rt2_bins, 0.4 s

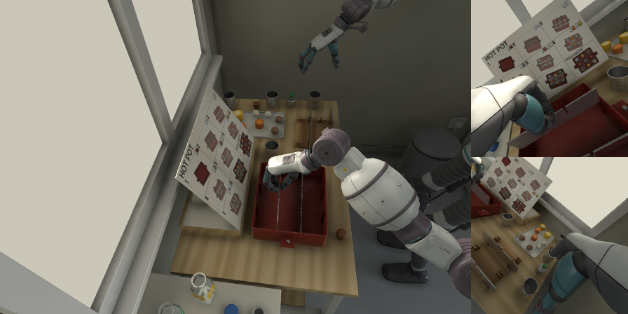R 558 -347 214, 0 0 -100, 96 27 0, 119, tips 21 -14 152, 30 130 154, 6 130 155. L 680 233 130, 8 1 -100, -100 0 -8, 0, tips 22 -49 152, 29 -66 154, 5 -67 153. Base. Camera 654 819 928, 18 -64 -74, -98 -18 -9

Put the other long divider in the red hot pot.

0 128 128 128 128 128 128 0 128 128 128 128 128 128 128 128 128 128 128 123 126 127 126 255 128 128 128 128 128 128 128 128 128 128 128 128
